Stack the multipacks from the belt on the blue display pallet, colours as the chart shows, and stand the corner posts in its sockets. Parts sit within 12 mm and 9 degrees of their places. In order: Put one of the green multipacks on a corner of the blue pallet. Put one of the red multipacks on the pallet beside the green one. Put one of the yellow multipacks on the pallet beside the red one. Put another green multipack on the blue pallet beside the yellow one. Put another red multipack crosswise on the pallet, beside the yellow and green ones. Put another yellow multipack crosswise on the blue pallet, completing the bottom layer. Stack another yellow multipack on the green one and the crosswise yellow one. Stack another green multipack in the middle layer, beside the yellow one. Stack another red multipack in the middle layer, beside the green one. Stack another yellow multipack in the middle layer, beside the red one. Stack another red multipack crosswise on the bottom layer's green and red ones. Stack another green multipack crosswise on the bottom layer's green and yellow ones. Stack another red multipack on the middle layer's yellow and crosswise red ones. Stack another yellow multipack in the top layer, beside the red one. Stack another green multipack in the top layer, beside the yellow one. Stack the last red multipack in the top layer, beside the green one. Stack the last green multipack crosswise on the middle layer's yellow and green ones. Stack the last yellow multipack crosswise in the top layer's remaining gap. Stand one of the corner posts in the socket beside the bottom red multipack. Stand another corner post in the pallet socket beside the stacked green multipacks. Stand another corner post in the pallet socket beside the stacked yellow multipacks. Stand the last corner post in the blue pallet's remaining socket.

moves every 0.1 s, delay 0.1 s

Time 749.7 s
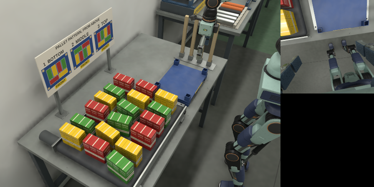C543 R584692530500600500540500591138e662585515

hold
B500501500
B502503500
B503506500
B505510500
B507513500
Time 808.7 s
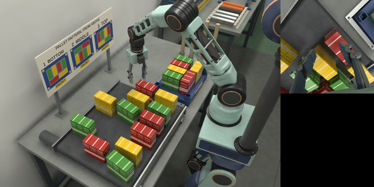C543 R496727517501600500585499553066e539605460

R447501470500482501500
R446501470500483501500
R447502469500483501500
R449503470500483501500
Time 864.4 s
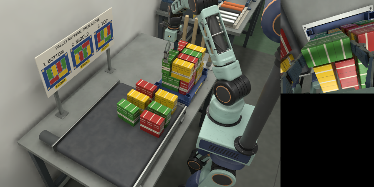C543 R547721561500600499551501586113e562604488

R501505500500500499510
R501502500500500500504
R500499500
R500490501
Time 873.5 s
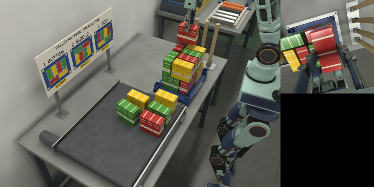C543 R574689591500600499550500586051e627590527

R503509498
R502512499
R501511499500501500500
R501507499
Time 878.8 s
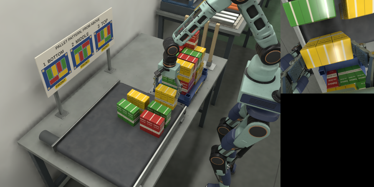C543 R539730499501600500414501551113e601602508

R504440514
R508446523
R511450531
R514457540
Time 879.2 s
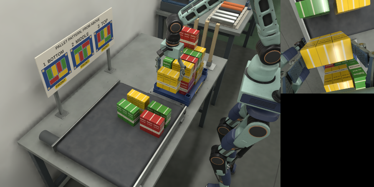C543 R542706506501600500414501551113e616593510

R516466547500500500500
R518475552
R519481554
R520487555
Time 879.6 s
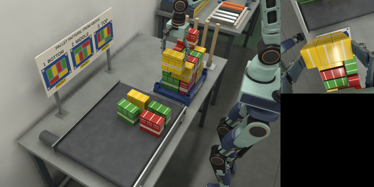C543 R549693527501600500414501551113e627588514

R520491556
R520494556
R520495556501499500500
R520498557
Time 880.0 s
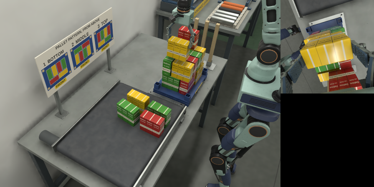C543 R557690551501600500414501551113e631587518

R519500553
R515502542
R510504527
R505502513
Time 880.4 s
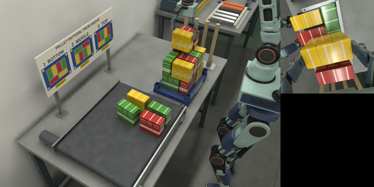C543 R564691572501600499414501550113e631588524

hold
hold
hold
R503503504
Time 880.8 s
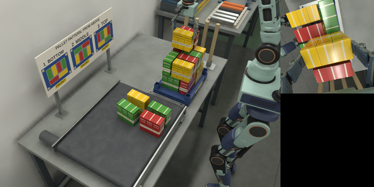C543 R565692574501600500414500550113e630589526

R507509509501500500500
R507512508
R504511504
R501506501
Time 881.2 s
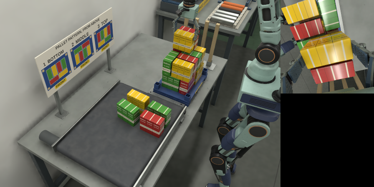C543 R567696577501600501414500550113e630589527

R501504501500500499510
hold
R501501500501500500500
hold
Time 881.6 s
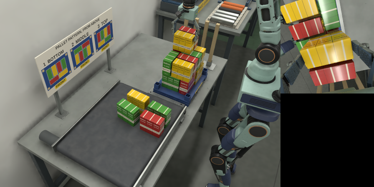C543 R567698577501600501414501550123e628590528

R500499499
R500490500
R499480499
R495475496
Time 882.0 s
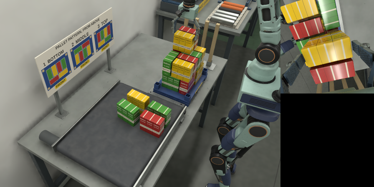C543 R567695577501600502414500550124e629589527

R488477491499501500500
R474487480
R463500470500502500500
R457510464
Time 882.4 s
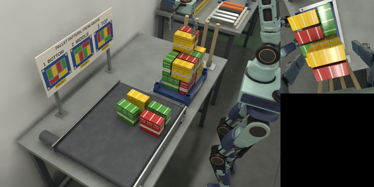C543 R559687571501600501414500551124e630589525

R456514462500502500503
R459516462
R460518461500501501500e472512492
R461519460500502501500e472513490
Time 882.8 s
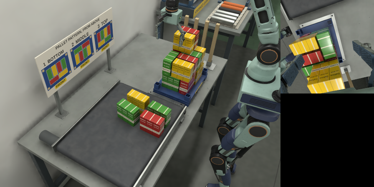C543 R541694554502600501416501554127e619593524

R461520458499502501500e471515491
R462520459499502501500
R464521458
R466521457500501501500
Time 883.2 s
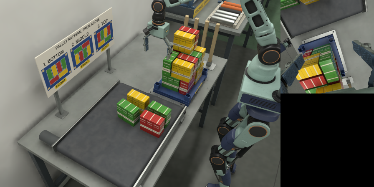C543 R524702536502600501418501557127e605600520

R466522456500502501500
R467522457500502501500
R468522455
R470522455500502501500
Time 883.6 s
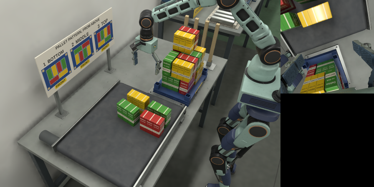C543 R510712517502600501419501559127e593610514

R470523454
R471523454499502501500
R473523453
R474524453500501502500
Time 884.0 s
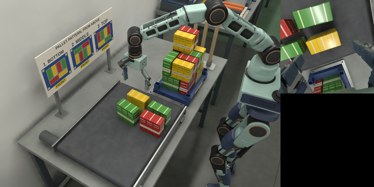C543 R497722496502600501421501561127e581624505

R476524454500501502500
R483520465499501501500
R489515478499501501500
R495507490
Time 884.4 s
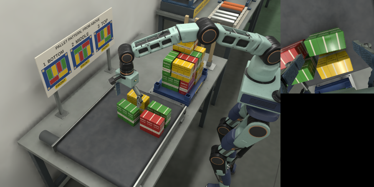C543 R489731479501600500422501562127e573641495

hold
R500500500
hold
hold
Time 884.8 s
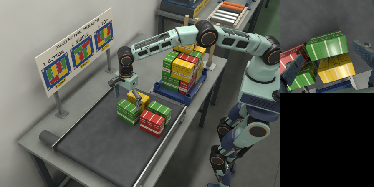C543 R488733477500600500422500563127e572644494

hold
R500509500
R501518501
R501522501
R501520500
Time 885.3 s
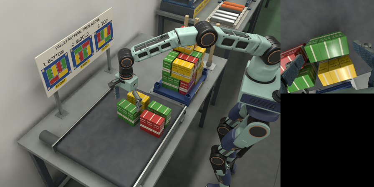C543 R488736477500600500422500563127e572645494

R500514500
R500507500500500500473
R500502500
hold
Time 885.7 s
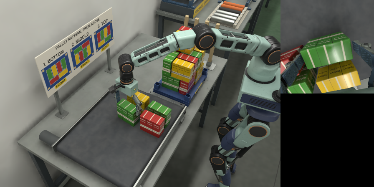C543 R489743477500600500422500563125e571647494

hold
R500498500
R500489500
R500475500
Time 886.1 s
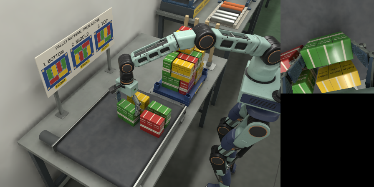C543 R489743477500600500422500563113e571647494

R499454500
R500440500
R500439501
R503447505
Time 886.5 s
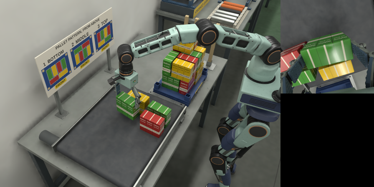C543 R488726477501600500422500563113e573641494

R509457519500499500500
R517464535500498500500
R525471547500498500500
R529477550e527458521
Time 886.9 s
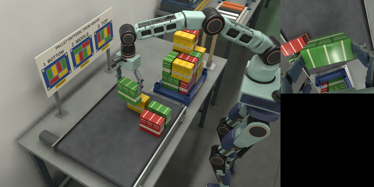C543 R492707485500600500421500561113e579628499

R532482550500498499500
R534484551501498499500
R535486551501498499500
R536486550500498499500
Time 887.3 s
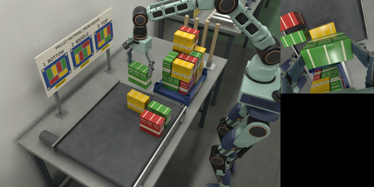C543 R505700507500600500419500559113e591611509

R538488548500498499500
R540489547501498500500
R541489546501498500500
R542489544500498499500
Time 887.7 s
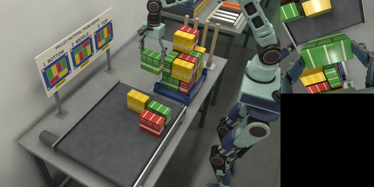C543 R521696529500600500417500556113e605600517

R544490543500498499500
R544491541500498499500
R546492540500498499500
R545494538500498499500
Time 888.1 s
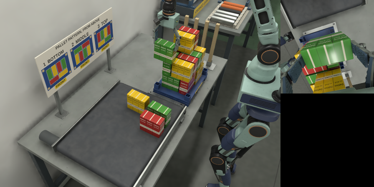C543 R540692548500600500415500553113e619593521

R537497529500498499500
R525500518
R512501508
R503499502501500500500
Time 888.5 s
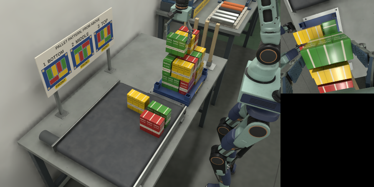C543 R556692561500600499414501551113e628589523

hold
hold
R503503505
R506508509
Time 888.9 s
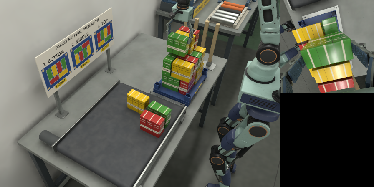C543 R556692561500600500414500551113e628589522

R505511508
R503510505
R502507502
R501504500501500499510
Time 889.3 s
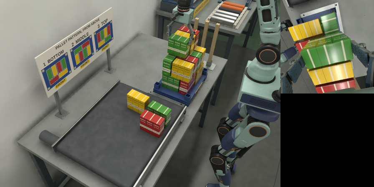C543 R558697565500600500414500551113e627590524

hold
R500501500500499500500
hold
R500499500
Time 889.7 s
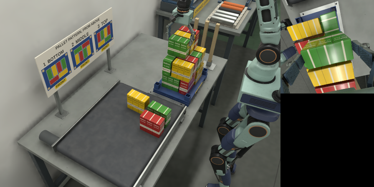C543 R558698565501600501414500550124e626590524

R500490499
R500480498
R499476494
R495477487
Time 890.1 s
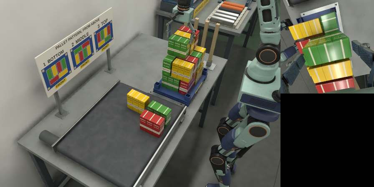C543 R558693564500600501413500550124e628589523

R488487472
R483500457
R480511448
R480517447500501500504
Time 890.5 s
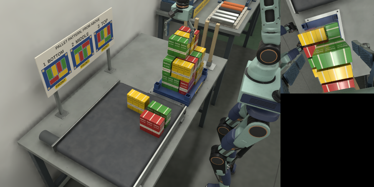C543 R554688553500600501414500550124e629588520

R480520449
R480521448499500500500
R480522449
R480522450e479507487
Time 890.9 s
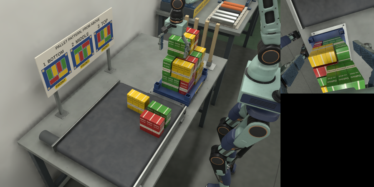C543 R545696530501600501414500551128e624590516

R481523449
R481524449
R481524450
R480524450
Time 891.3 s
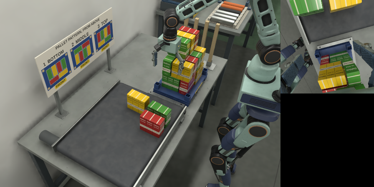C543 R537706508501600501414501551128e613594510

R480524449500501501500
R481524451
R481525451
R481526450
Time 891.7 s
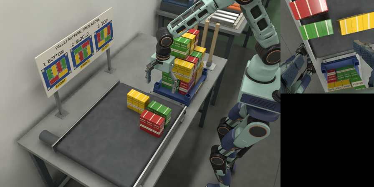C543 R529717486501600501415500552128e602601502

R482526452
R483525455
R486521466499500501500
R491516478
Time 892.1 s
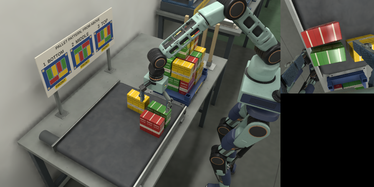C543 R521728464501600501415500552128e591613492

R496508491
hold
hold
hold
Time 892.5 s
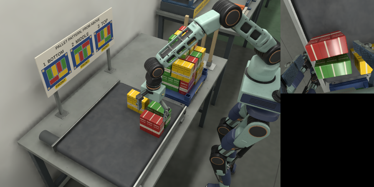C543 R519733458501600501415500552128e588618488

hold
hold
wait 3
R501508501
R502517501
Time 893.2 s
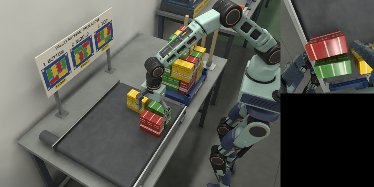C543 R519733459500600500415500552128e588617489

R501521501
R500520500
R500514500
R500507500500500500472
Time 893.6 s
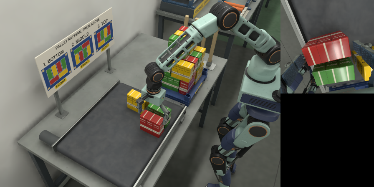C543 R519741459500600500415500552128e585621488

hold
R500501500
hold
hold
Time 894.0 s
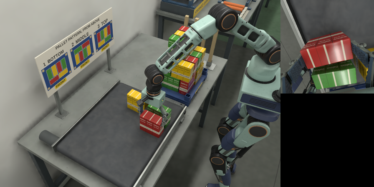C543 R520743459500600500415500552114e585622488

hold
R500498500
R500489500
R500475500
R500455500
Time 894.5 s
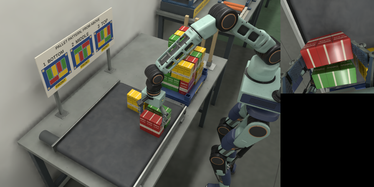C543 R520742459501600500415500552113e585621488

R500440500
R500438501
R502445505
R507454520e520478510
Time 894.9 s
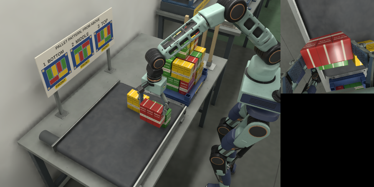C543 R520720459500600500415500552113e592612490

R513461537
R517469549
R518474555
R519479557
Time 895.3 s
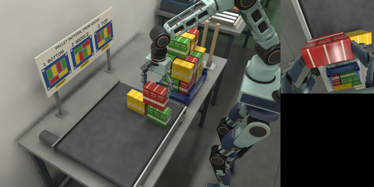C543 R524703473500600500414500552113e603601498

R519481557
R520483557
R520485558
R520486556500499499500
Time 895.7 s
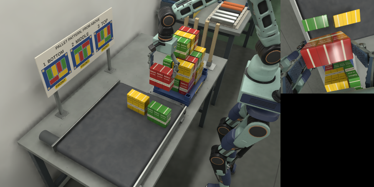C543 R532695498500600500414500552113e614593507

R520487558
R520488559
R520490558501500500500
R520492557
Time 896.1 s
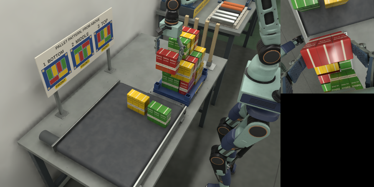C543 R541690524501600499414501551113e622590514

R519496555
R515503542
R509508525
R503505509
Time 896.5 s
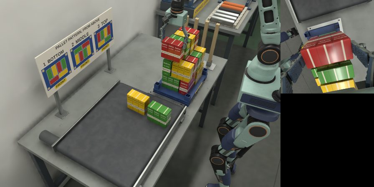C543 R548690546500600500414501551113e626589519

R501500503
hold
hold
hold
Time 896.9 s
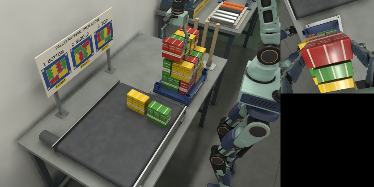C543 R549692549501600500414500551113e625589520

hold
R503503505
R506508509
R506511509499500500500
R503510505
